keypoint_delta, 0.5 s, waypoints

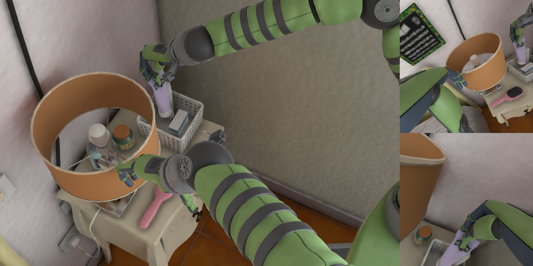R -123 912 748, -11 99 9, -80 -14 58, 0, tips 14 31 146, 24 46 144, 7 46 145. L -82 796 367, 0 100 0, 89 0 -46, 118, tips 15 27 141, 23 -110 144, 6 -110 144. Camera 1161, -1 84 54, 100 1 0

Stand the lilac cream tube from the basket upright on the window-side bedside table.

R480499511494500506502500500t500505500i499498499m500497498 L500500500
